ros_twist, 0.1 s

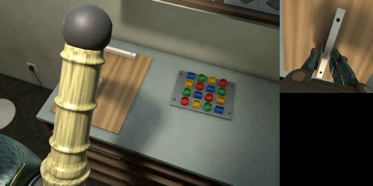R 588 -38 52, 0 1 -100, -9 -100 -1, 30. Base. Camera -14 -488 1091, 54 17 -82, 31 -95 1

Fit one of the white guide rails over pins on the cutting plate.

twist: {linear: {x: 0.004, y: 0.001, z: -0.032}, angular: {x: 0.00, y: 0.00, z: 0.00}}
gripper: {position: 0.030}
cmd_vel: {linear: {x: 0.000, y: 0.000}, angular: {z: 0.00}}
